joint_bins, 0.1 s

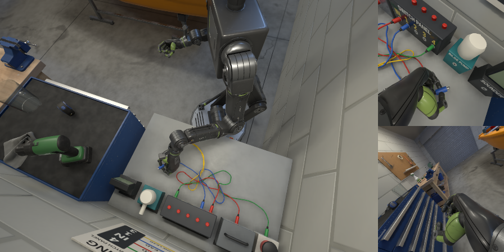R joints -40 12 0 136 -2 -20 91, 357 -189 142, 70 65 -29, 68 -73 -2, 15, tips 17 25 107, 17 68 107, 6 44 74, -10 40 66, -21 39 59. L joints -3 15 21 112 0 -83 119, 426 455 55, 75 -10 -65, 33 -80 51, 2, tips 18 -34 105, 18 -58 107, 6 -45 62, -11 -43 56, -22 -42 51. Torso joints 475. Base. Camera 240 635 954, 2 -39 -92, -99 13 -7

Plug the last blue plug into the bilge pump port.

128 128 128 128 128 128 128 42 128 128 128 128 128 128 128 128 128 128 128 128 128 128 128 133 124 131 124 124 123 135 0 128 128 128 128 128 128 128 128 128 128 128 128 128 128 128 128 128 128 128
